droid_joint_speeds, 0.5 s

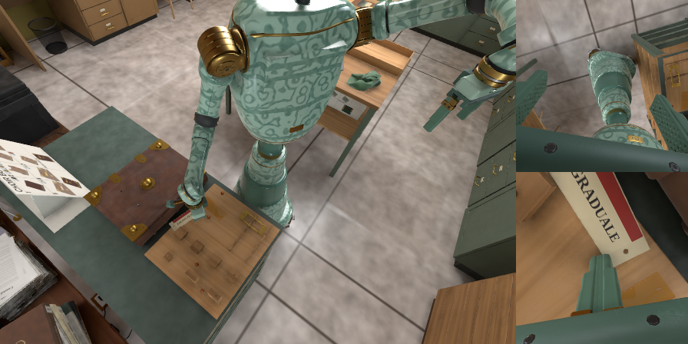R joints -18 5 29 96 43 -98 91, 193 -424 22, 0 0 -100, -100 0 0, 0. L joints 132 34 -113 89 161 -114 86, 444 195 599, 1 0 -100, 0 -100 0, 110. Torso joints 579. Base. Camera 638 -447 1008, -46 29 -84, 41 91 8

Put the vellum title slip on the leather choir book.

[-0.05, 0.03, 0.01, 0.10, 0.08, -0.10, -0.07, 1.00, 0.00, 0.01, 0.00, 0.01, 0.00, 0.00, 0.00, 0.00, 0.000, 0.000, 0.000, 0.000]
